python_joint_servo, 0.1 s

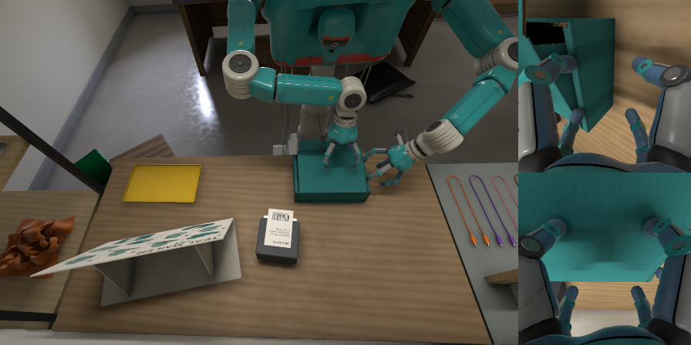R joints 76 21 -77 91 64 -84 42, 449 -11 128, 22 -1 -98, 70 69 15, 104, tips 0 -59 123, 60 0 123, 0 59 123, -59 0 123. L joints 55 43 -67 84 97 -55 -9, 479 115 71, -3 -56 -83, -67 62 -40, 80, tips 0 46 123, 47 0 123, 0 -47 124, -47 0 123. Torso joints 510. Base. Camera 919 -212 810, -52 -6 -85, 0 100 -7
right.servo_j([1.326, 0.367, -1.349, 1.591, 1.123, -1.464, 0.730])
right.gripper.move(0.104)
right.move_thumb(0.000, -0.059, 0.123)
right.move_index(0.060, 0.000, 0.123)
right.move_middle(0.000, 0.059, 0.123)
right.move_ring(-0.059, 0.000, 0.123)
left.servo_j([0.962, 0.747, -1.167, 1.460, 1.685, -0.961, -0.160])
left.gripper.move(0.080)
left.move_thumb(0.000, 0.046, 0.123)
left.move_index(0.047, 0.000, 0.123)
left.move_middle(0.000, -0.047, 0.124)
left.move_ring(-0.047, 0.000, 0.123)
torso.move(0.510)
base.move(0.000, 0.000, 0.000)

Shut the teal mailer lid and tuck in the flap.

right.servo_j([1.325, 0.343, -1.322, 1.466, 1.206, -1.458, 0.616])
right.move_thumb(0.000, -0.058, 0.123)
right.move_index(0.057, 0.000, 0.123)
right.move_middle(0.000, 0.059, 0.124)
left.servo_j([0.963, 0.738, -1.183, 1.454, 1.663, -0.959, -0.148])
left.gripper.move(0.079)
left.move_thumb(0.000, 0.047, 0.123)
left.move_index(0.039, 0.000, 0.123)
left.move_middle(0.000, -0.046, 0.124)
